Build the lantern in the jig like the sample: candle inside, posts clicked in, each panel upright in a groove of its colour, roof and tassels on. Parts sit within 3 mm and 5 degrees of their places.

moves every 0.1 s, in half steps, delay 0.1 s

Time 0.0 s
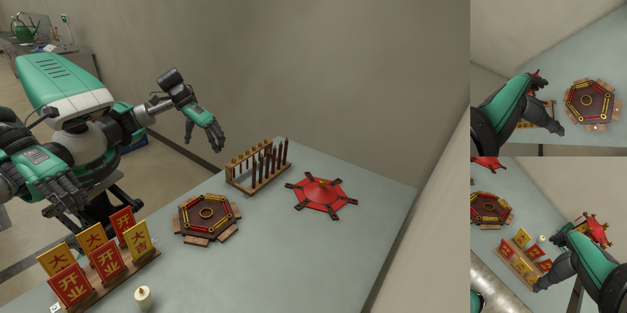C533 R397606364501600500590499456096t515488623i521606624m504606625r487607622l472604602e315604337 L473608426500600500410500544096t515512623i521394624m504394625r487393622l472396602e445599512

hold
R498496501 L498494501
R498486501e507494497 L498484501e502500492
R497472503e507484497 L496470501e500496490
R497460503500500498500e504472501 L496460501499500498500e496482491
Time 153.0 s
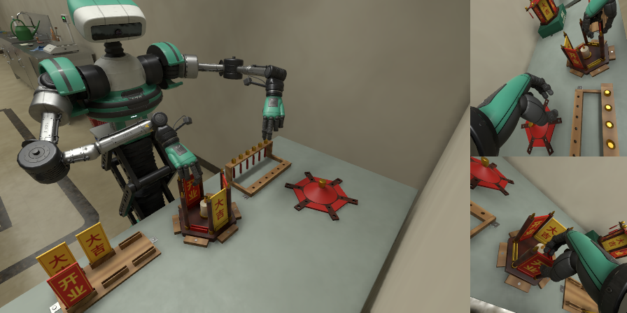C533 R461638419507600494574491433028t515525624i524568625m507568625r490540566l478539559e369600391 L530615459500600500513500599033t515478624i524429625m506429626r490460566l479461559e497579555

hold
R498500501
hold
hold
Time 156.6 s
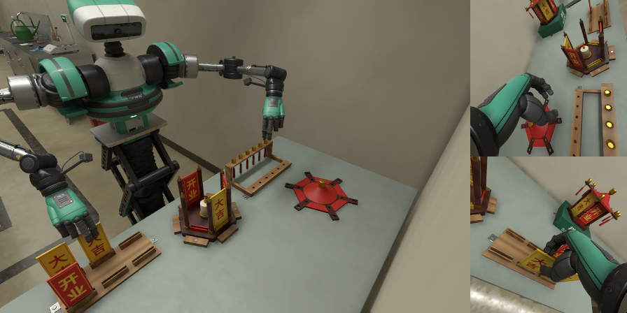C533 R397640365506600495573492432028t515525624i524568625m507568625r490540566l478539559e300565404 L530615459500600500513500599033t515478624i524429625m506429626r490460566l479461559e497579555

hold
Rt500505500i500496500m499495500
hold
Ri500496500m500494500
Rt500504500i500496500m500495500
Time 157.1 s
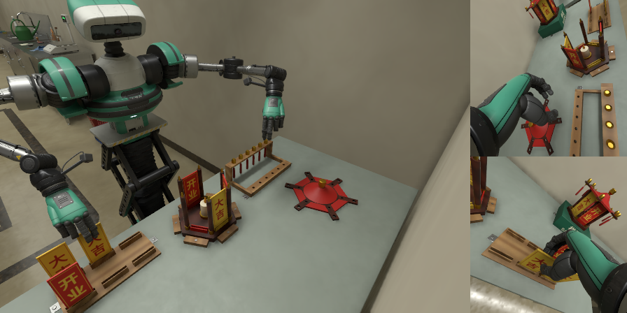C533 R397640365506600494573492432021t515528624i524565625m506565626r490540566l478539559e300565404 L530615459500600500513500599033t515478624i524429625m506429626r490460566l479461559e497579555

Rt500504500i500496500m500495500
Ri500496500m500494500
Rt500504500i500496500m500494500
Rt500504500i500496500m500494500
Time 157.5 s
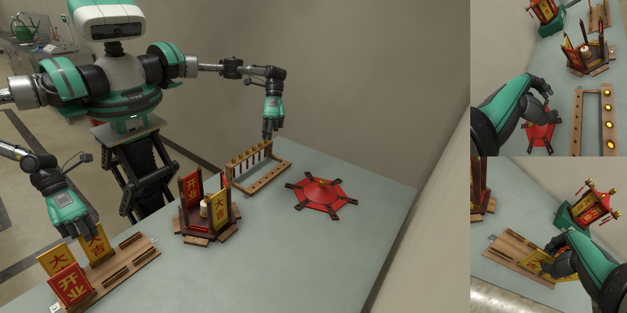C533 R397640365506600494573492432011t515533624i524561625m506559626r490540566l478539559e300565404 L530615459500600500513500599033t515478624i524429625m506429626r490460566l479461559e497579555

Rt500504500i500495500m500494499
Rt500504500i500495500
Rt500499500i500495500m500499500
Rt500499500i500495500
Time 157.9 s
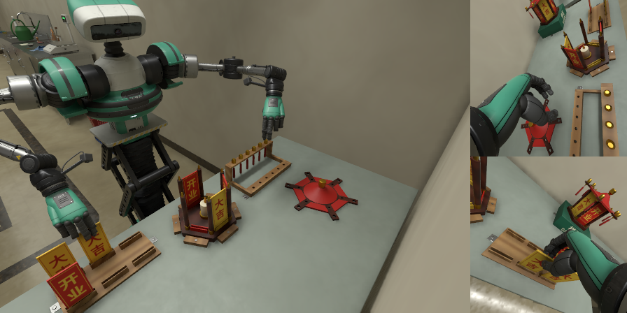C533 R397640365506600494573492432003t515536625i524555625m506553626r490540566l478539559e300565404 L530615459500600500513500599033t515478624i524429625m506429626r490460566l479461559e497579555

Rt502518493i498493497m499491495r500500499l501500499
Rt505536482i496486492m498483489r500500497l501500497
Rt507546471i495480488m498478485
Rt507544472r500500497l501500497
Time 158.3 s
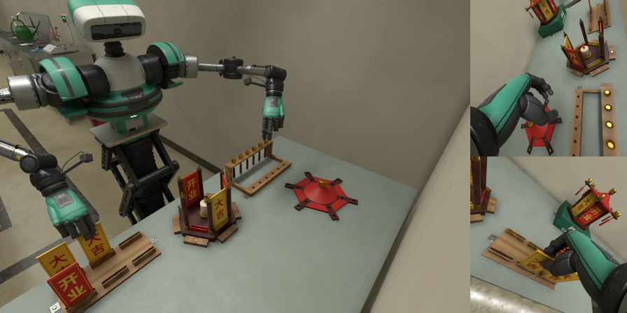C533 R397640365506600494573492432000t515538624i523552625m506552625r490540565l479539558e300565404 L530615459500600500513500599033t515478624i524429625m506429626r490460566l479461559e497579555

R500488500t507542473i496479488m497478485r500500497l501501497
R500472500
R501456502500498500500r500500497l500500498
R503448507500494502500r500500497l500500498
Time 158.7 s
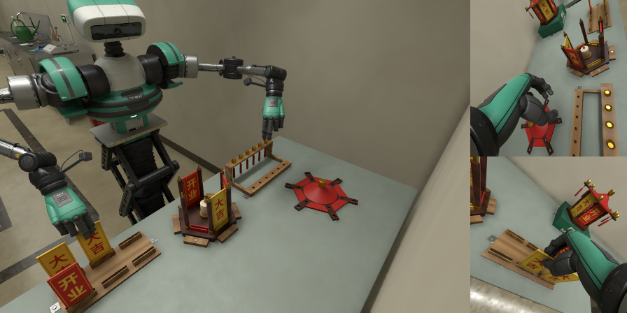C533 R397638365506600494573491432000t515539623i523552624m506552625r490540561l480540555e299564405 L530615459500600500513500599033t515478624i524429625m506429626r490460566l479461559e497579555

R517436516500486502500
R534426529501474502500
R550424540501466502500i495480489r500501498l500501499
R558428549501460502500
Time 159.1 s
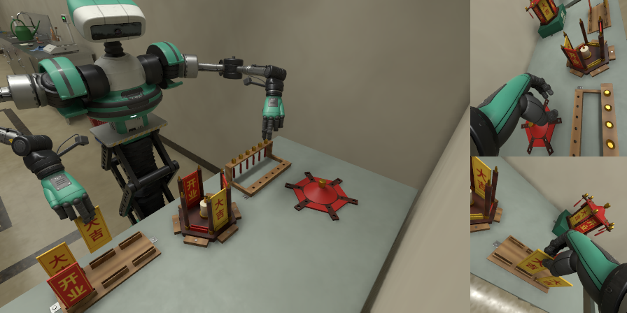C533 R401625368506600495580492440000t515539623i523552624m507552625r490540558l479540553e299563406 L530615459500600500513500599033t515478624i524429625m506429626r490460566l479461559e497579555

R560436551501458504500
R558442551501458504500m497477485r499501499l500501499
R556448550501460502500
R557452548501460502500
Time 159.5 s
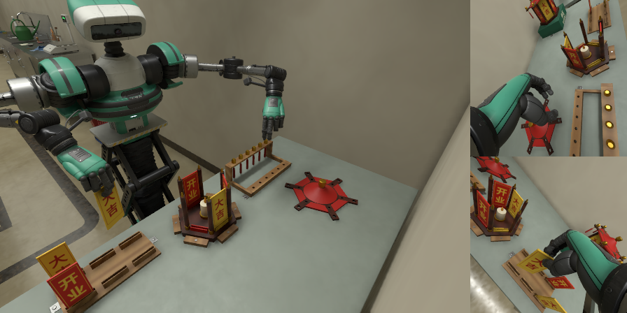C533 R413612378504600496594495465000t515539623i524552624m507552625r490541557l479541552e305568399 L530615459500600500513500599033t515478624i524429625m506429626r490460566l479461559e497579555

R555456548501458504500r500502499
R555458548499458504500e571526461
R555460546500460502500
R555464546501460502500
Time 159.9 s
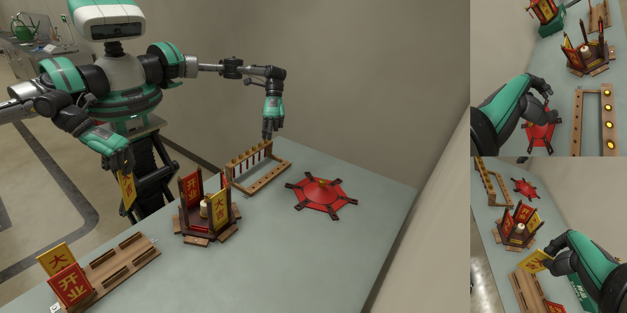C533 R425603388502600498600498494000t515539623i524552624m506552625r490543556l478541551e319575391 L530615459500600500513500599033t515478624i524429625m506429626r490460566l479461559e497579555

R553466547501460502500
R553466547501460504500
R553470547501460504500
R555472548499460504500
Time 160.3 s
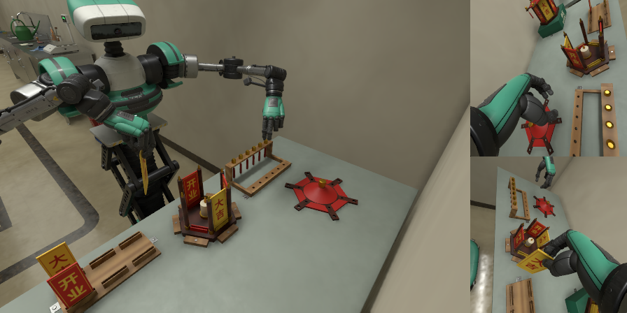C533 R436595397500600499597500523000t515539623i524552624m506552625r490543556l478541551e337578385 L530615459500600500513500599033t515478624i524429625m506429626r490460566l479461559e497579555

R557472548500460502500
R556472550501460502500
R556476550501458504500
R558480551499460504500e593484514
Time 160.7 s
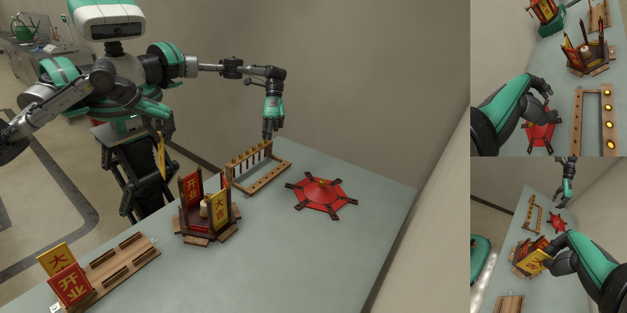C533 R448590407498600499587503550000t515539623i524552624m506552625r490543556l478541551e357579384 L530615459500600500513500599033t515478624i524429625m506429626r490460566l479461559e497579555

R559482553500460502500e592480519
R561484555501460502500e594482528
R562490558501460502500e597480535
R566496559500460502500
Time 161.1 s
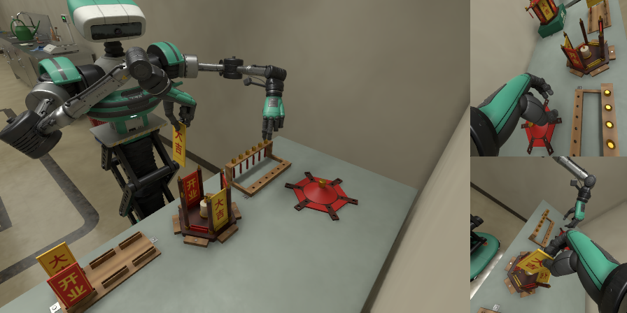C533 R460586418495600498568505573000t515539623i524552624m506552625r490543556l478541551e377575388 L530615459500600501513500599033t515478624i524429625m506429626r490460566l479461559e497579555

R566510559500460502500
R566520559500462502500
R558540553500466502500
R544556541500470502500
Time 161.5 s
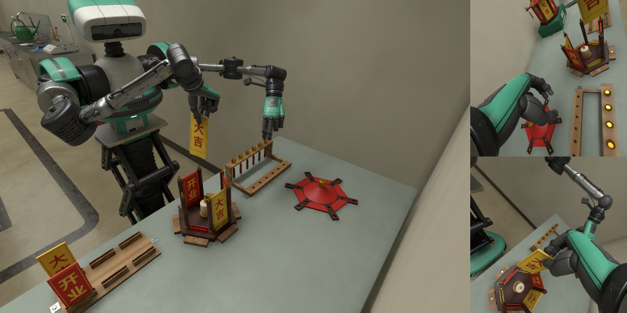C533 R475588430494600497544506589000t515539623i524552624m506552625r490543556l478541551e396572398 L530615459500600500513500599033t515478624i524429625m506429626r490460566l479461559e497579555

R529574525501474502500
R514592511501480502500
R505606503500488500500e499544506
R502612500
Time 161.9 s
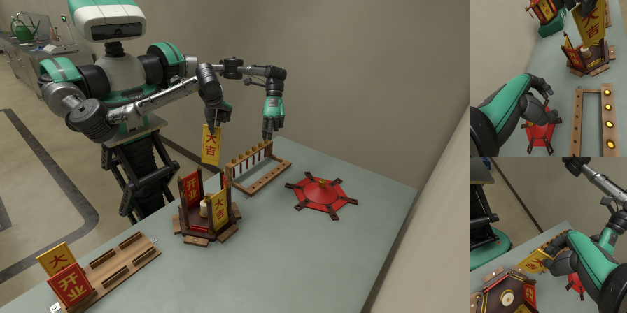C533 R482603436492600495526506596000t515539623i524552624m506552625r490543556l478541551e405577406 L530615459500600500513500599033t515478624i524429625m506429626r490460566l479461559e497579555

R500602500
R498584500
R500556500t506542474i495481489m497477484
R500530500
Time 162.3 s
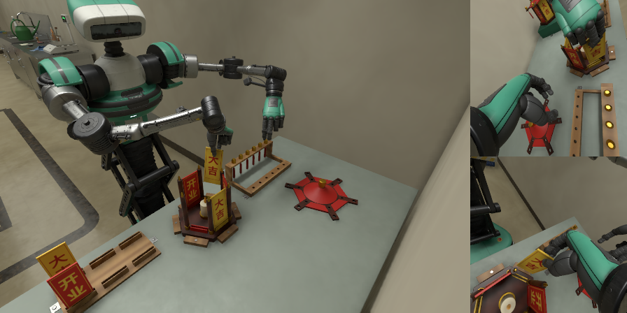C533 R482624436492600495524507597000t515539623i524552624m506552625r490543556l478541551e403587406 L530615459500600500513500599033t515478624i524429625m506429626r490460566l479461559e497579555

R500514500
R498510500
R500508500t505541474i496479488
hold
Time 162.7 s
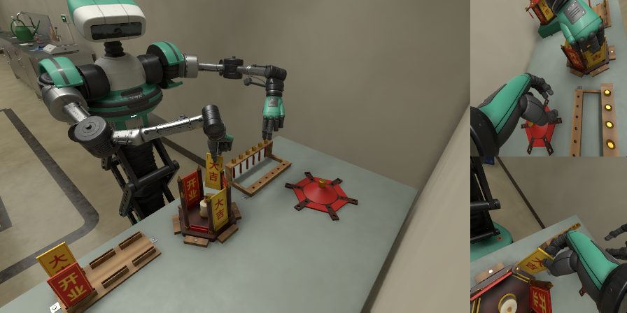C533 R482629436493600495524507597000t515540623i523553625m506552625r490543556l478541551e402589407 L530615459500600500513500599033t515478624i524429625m506429626r490460566l479461559e497579555

hold
hold
R498504483502494500500
R496510466504490501500
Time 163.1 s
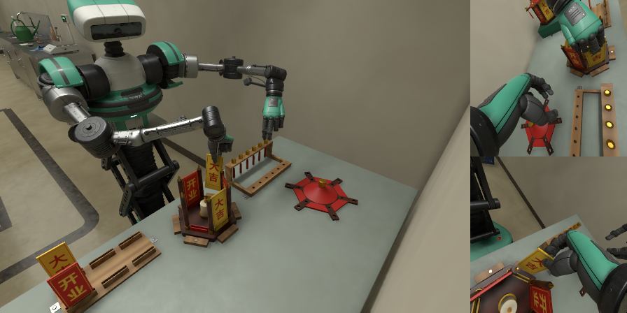C533 R482630436493600495524507597000t515540623i523553624m506552625r490543556l478541551e402589407 L530615459500600500513500599033t515478624i524429625m506429626r490460566l479461559e497579555

R498514467504490501500
R498514481
R499510494
hold
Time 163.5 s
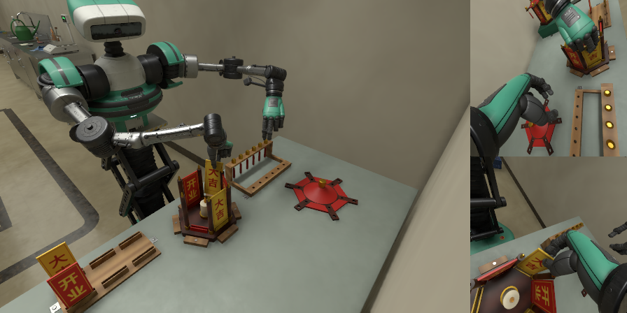C533 R481632430492600497518505598000t515540623i523553624m506552625r490543556l478541551e403589408 L530615459500600500513500599033t515478624i524429625m506429626r490460566l479461559e497579555

hold
Rt505541475i496479489m497476483
hold
R499502498
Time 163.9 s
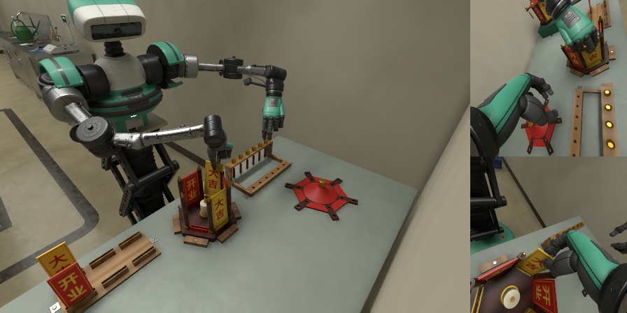C533 R481633430492600496518505598000t515540623i523553624m506551625r490543556l478541551e403589408 L530615459500600500513500599033t515478624i524429625m506429626r490460566l479461559e497579555

R499504498500498500500
R499506498
R500504500
R502504500
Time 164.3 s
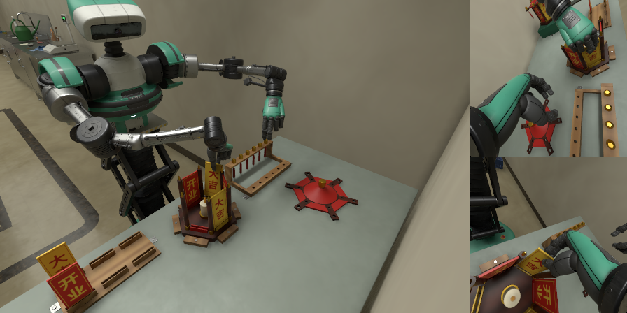C533 R481634429492600496517505598000t515540623i522553625m506551625r490543556l478541551e403590408 L530615459500600500513500599033t515478624i524429625m506429626r490460566l479461559e497579555

R502504500
R502504499
R502504499500500498500
R500502498
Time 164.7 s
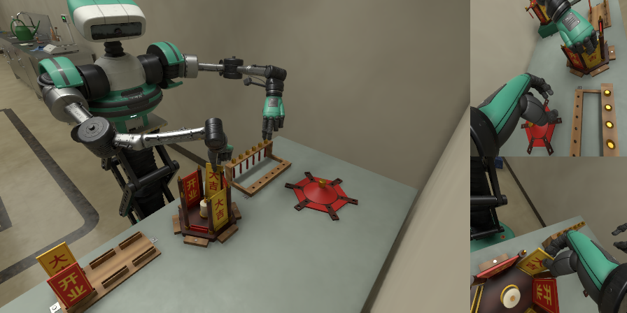C533 R482635429492600496518505598000t515540623i522553625m506551625r490543556l478541551e403590408 L530615459500600500513500599033t515478624i524429625m506429626r490460566l479461559e497579555

R495502495503500497500
R490502489508500494500
R487504485511500490500t504540475i496479489
R485504484513500489500
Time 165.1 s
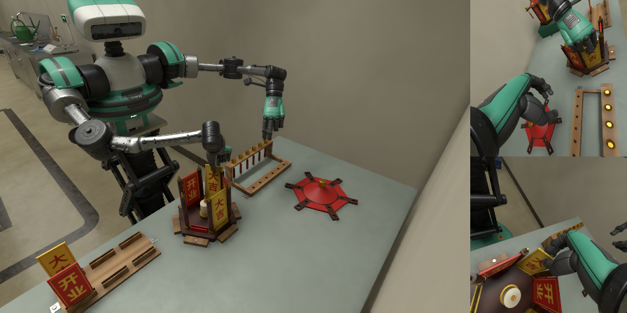C533 R481636428496600500518501598000t515540623i522553625m506551625r490543556l478541551e401591407 L530615459500600500513500599033t515478624i524429625m506429626r490460566l479461559e497579555

R487504487511500490500
hold
R499500498502500499500
hold
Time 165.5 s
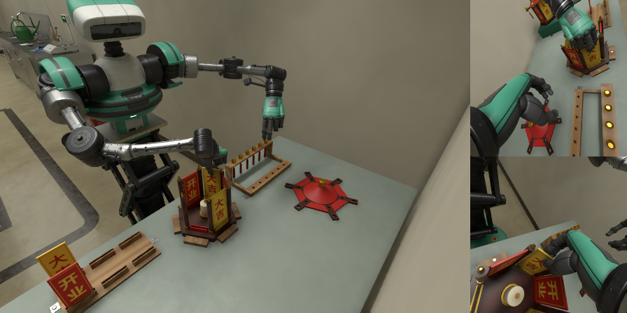C533 R479637426501600505517494598000t515540623i523553625m506551625r490543556l478541551e396595404 L530615459500600500513500599033t515478624i524429625m506429626r490460566l479461559e497579555

hold
R497502497502498499500t503538477i496483491m498478484e497496495
R495506495505498497500t501531484i497486494m498481488r500500499l500501499
R495508495t499524489i498490496m498484490r500501499
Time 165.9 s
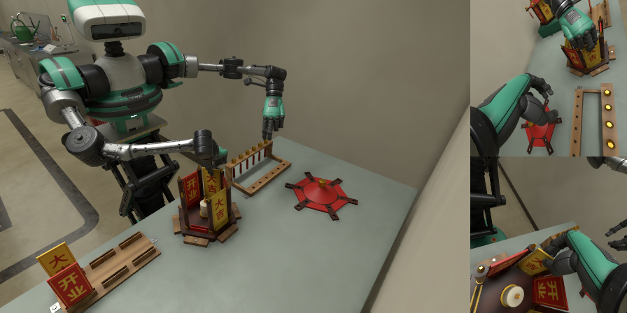C533 R479637426502600507517493598000t515540623i524553625m506551625r490543556l478541551e396595404 L530615459500600500513500599033t515478624i524429625m506429626r490460566l479461559e497579555

R498508500t498516494i498495498m499488493r500501498
R500506500t497508497i499498499m499492495
Rt497506498i499499499m499493496r499500500
R500502500t498504499i500499500m499495498
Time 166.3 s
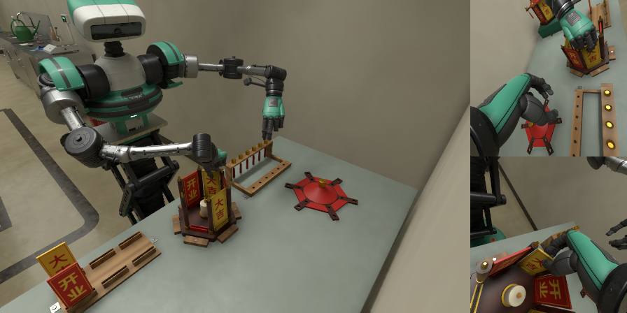C533 R478639425503600508516492598000t514538624i523553625m506552625r490544554l478542550e395595403 L530615459500600500513500599033t515478624i524429625m506429626r490460566l479461559e497579555

Rt499503499m500496498r500499502l501499502
Rt500503499i500499500m500497499r500499503l501499503
Rt500503499i500500499m500498499r500498504l501498503
Rt500502500i500500499m500499500r500499502l500499501
Rt500501500i500500501r500500499l500500499
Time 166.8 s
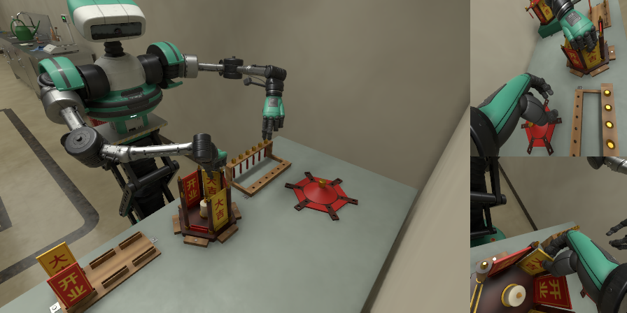C533 R478639425503600508516492598001t514537624i524554625m507552625r490542558l478541552e396595403 L530615459500600500513500599033t515478624i524429625m506429626r490460566l479461559e497579555

Rt500499500i500500501m500500499r500501498
Ri500501500m500501499
Rt500498500i500502500m500502500r500501499l500501499
Rt500498500i500503500m500503500
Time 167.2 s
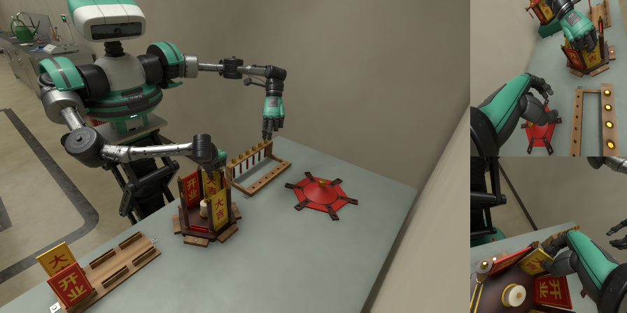C533 R478639425503600508516492598003t514535624i524554625m507553625r490543557l478541552e396595403 L530615459500600500513500599033t515478624i524429625m506429626r490460566l479461559e497579555

Rt500495500i500507500m500507500r500500501l500500501
Rt501490500i500512500m500514500r500500503l501498504
Rr500498506l500499503
Rt501495500r500499503l501499505
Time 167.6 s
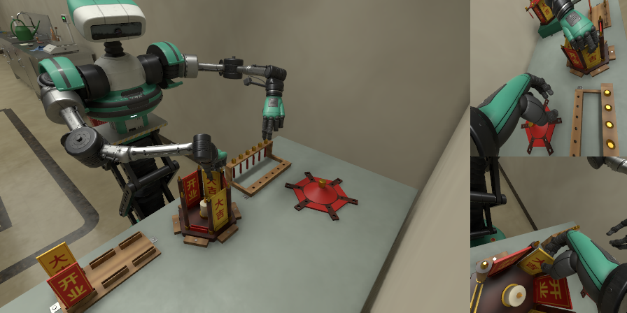C533 R478639425503600508516492598020t514528624i524564625m507563625r490543558l478540553e396595403 L530615459500600500513500599033t515478624i524429625m506429626r490460566l479461559e497579555

Rr500497504l500500503
Rr500498504l500500503
Rl500500502
hold
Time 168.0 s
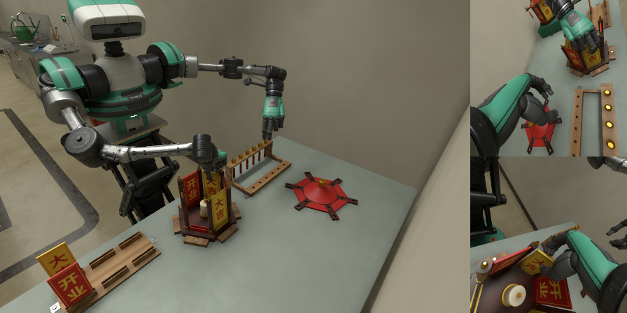C533 R478639425503600508516492598027t515525624i524568626m507568625r490540564l478540557e396595403 L530615459500600500513500599033t515478624i524429625m506429626r490460566l479461559e497579555

Rr500501501
Rr500501501
Rl501499501
R500500502
R501500506
R502500511
R502498511
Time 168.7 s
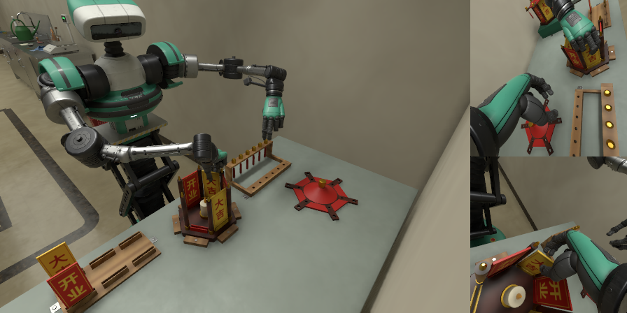C533 R478639426503600508516492598027t515525624i524568626m507568625r490540566l479539559e396595404 L530615459500600500513500599033t515478624i524429625m506429626r490460566l479461559e497579555

R500498508
hold
R500500500
hold
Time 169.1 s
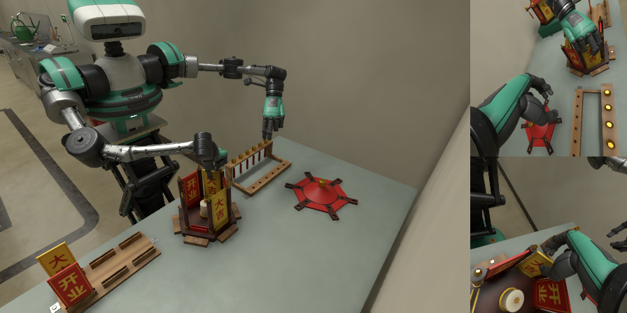C533 R479639427503600508516492598027t515525624i524568626m507568625r490540566l479539559e396596404 L530615459500600500513500599033t515478624i524429625m506429626r490460566l479461559e497579555

R499500498
hold
R499500498
hold
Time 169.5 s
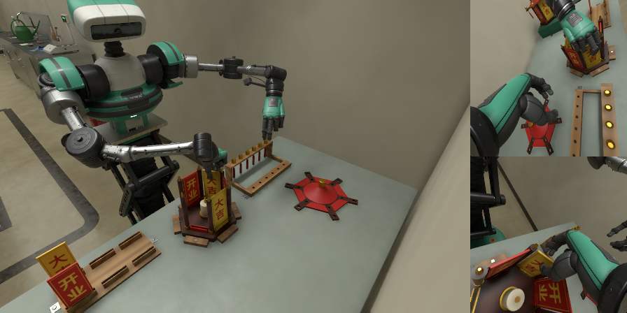C533 R479639427503600508516492598027t515525624i524568626m507568625r490540566l479539559e396596404 L530615459500600500513500599033t515478624i524429625m506429626r490460566l479461559e497579555

hold
R498496491
R497492485
R497486487
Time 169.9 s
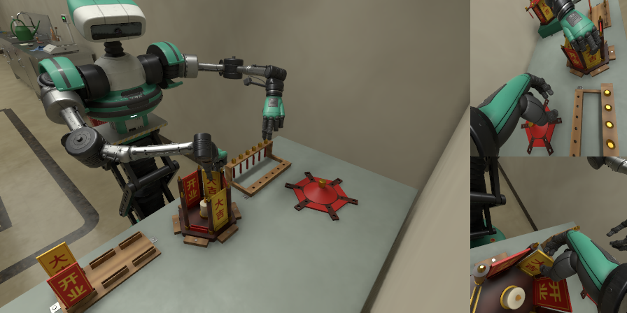C533 R478638426503600508516492598027t515525624i524568626m507568625r490540566l479539559e396596404 L530615459500600500513500599033t515478624i524429625m506429626r490460566l479461559e497579555

R497482495
R500468500
R500454500500502500500
R495438497500508500500
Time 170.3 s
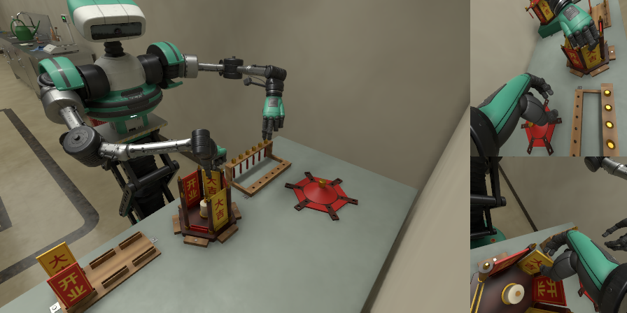C533 R478633425503600508517492598027t515525624i524568626m507568625r490540566l479539559e395594403 L530615459500600500513500599033t515478624i524429625m506429626r490460566l479461559e497579555

R488434489500514500500
R476436472500522500500
R463444456500528500500e445484456
R452456443502532500500
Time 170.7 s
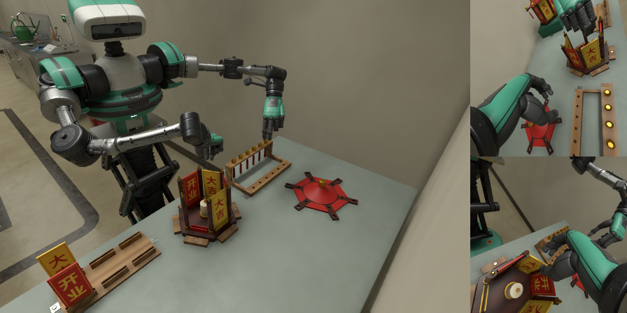C533 R475620421504600507529492595027t515525624i524568626m507568625r490540566l479539559e391591398 L530615459500600500513500599033t515478624i524429625m506429626r490460566l479461559e497579555

R445464438502536500500
R443474435502538500500
R443482435500540502500
R447488438500540502500
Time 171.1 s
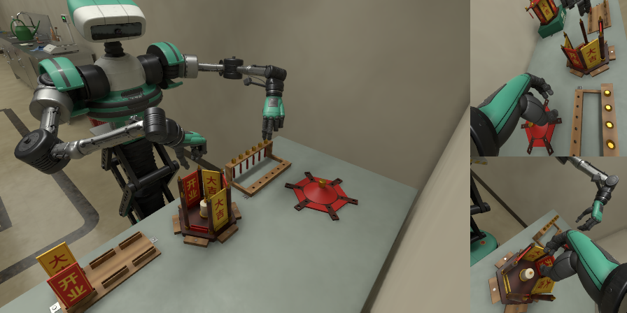C533 R463613408506600507552491585027t515525624i524568626m507568625r490540566l479539559e375590389 L530615459500600500513500599033t515478624i524429625m506429626r490460566l479461559e497579555

R448492441502540500500
R450494443502538500500e417490487
R450496443500538500500
R452498443500540500500
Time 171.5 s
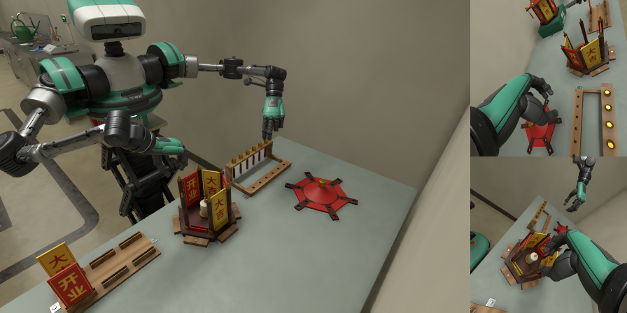C533 R452612396508600505574491566027t515525624i524568626m507568625r490540566l479539559e357589386 L530615459500600500513500599033t515478624i524429625m506429626r490460566l479461559e497579555

R451502445500540502500
R451502445500540502500
R453502446502538500500
R453504446502538500500
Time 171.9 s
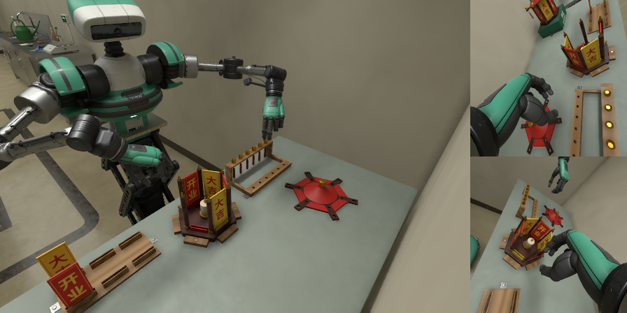C533 R442612384508600503590491542027t515525624i524568626m507568625r490540566l479539559e341587386 L530615459500600500513500599033t515478624i524429625m506429626r490460566l479461559e497579555

R453506446500540500500
R453506446500540500500
R453506446500540500500
R453510446500538502500
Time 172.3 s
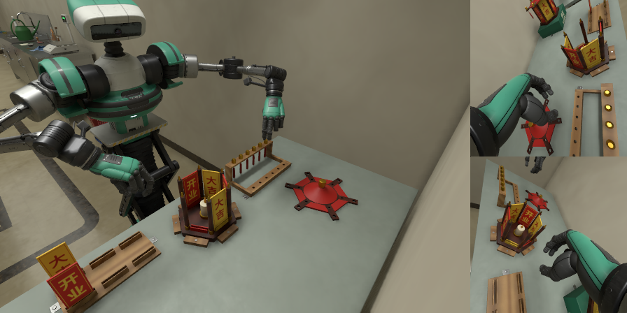C533 R432613373510600501598490515027t515525624i524568626m507568625r490540566l479539559e328583388 L530615459500600500513500599033t515478624i524429625m506429626r490460566l479461559e497579555

R453512446500538502500
R453512446500540500500
R452514443500540500500
R450516443500540500500
